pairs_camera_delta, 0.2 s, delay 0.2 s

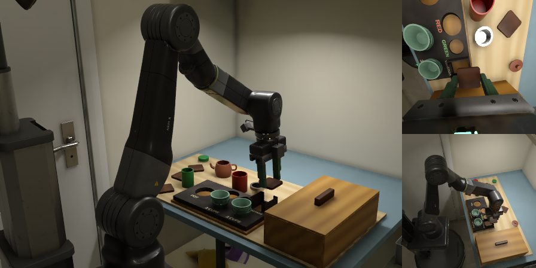R 200 132 1264, 10 94 31, 73 -29 63, 53. Base. Camera 641, -3 -95 -32

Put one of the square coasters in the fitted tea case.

position x=-19 y=+24 z=-6 rotation rx=-0.4 ry=-2.7 rz=-3.1 grip=-6 | base forward=+0 left=+0 turn_left=+0.0
